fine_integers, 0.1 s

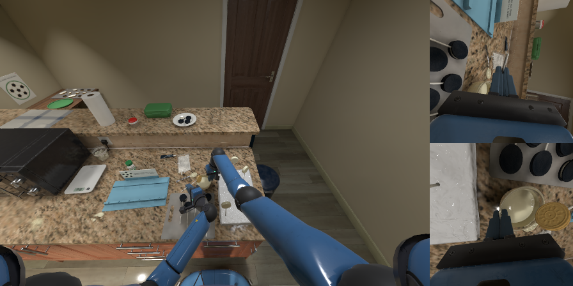R 623 16 971, -5 21 -98, -30 93 22, 5. L 526 137 1045, 77 53 -36, 44 -1 90, 3. Base. Camera 113 -2 1775, 72 -1 -69, -2 -100 0
62348,1633,97063,4755,-30671,-3415,514,52563,13667,104544,13335,18910,14794,335,0,0,0

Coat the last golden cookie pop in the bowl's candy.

62246,1817,97333,4825,-30919,-2965,0,52549,13696,104564,13330,18910,14792,600,-6,10,2
